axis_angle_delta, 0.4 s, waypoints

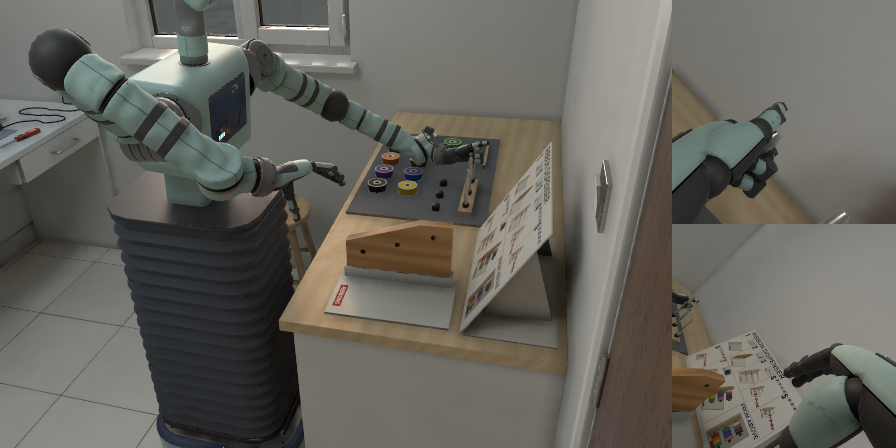R 398 -302 340, 35 36 -87, 61 61 50, 81, tips 13 -10 103, 18 89 104, 3 90 105. L 627 391 113, 57 -82 6, -82 -56 6, 0, tips 51 -82 67, 19 -42 52, 4 -42 53. Base. Camera 740 -1250 875, -27 82 -51, 96 28 -5

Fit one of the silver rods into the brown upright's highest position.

right position: 0.0 0.0 0.0; thumb: 0.0 0.0 0.0; index: 0.0 0.0 0.0; middle: 0.0 0.0 0.0
left position: 0.7 0.0 0.7; rotation: -0.89 -0.44 0.10 2.9; thumb: -0.6 -0.3 -0.2; index: 0.0 -0.1 -0.3; middle: 0.0 -0.1 -0.4
